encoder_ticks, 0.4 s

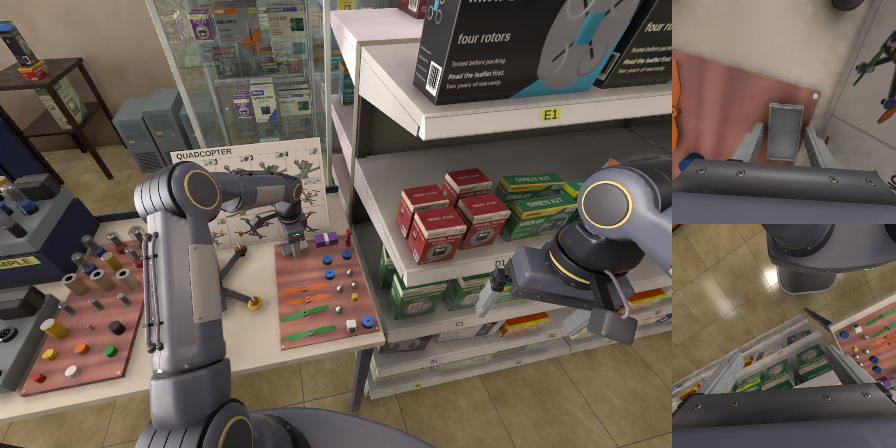R joints -18 -7 3 108 -18 87 23, 307 -205 305, 0 0 -100, 0 100 0, 110. L joints 11 52 7 73 -31 57 -44, 579 272 19, 0 0 -100, 82 58 0, 54. Torso joints 542. Base. Camera 51 18 701, 68 16 -72, 23 -97 0
1841,1965,2082,3281,1840,3033,2315,110,2175,2640,2132,2879,1691,2697,1551,54,542,0,0,2048

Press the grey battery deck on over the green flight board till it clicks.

1841,1965,2082,3281,1840,3033,2315,110,2174,2639,2131,2882,1689,2691,1553,31,542,0,0,2048
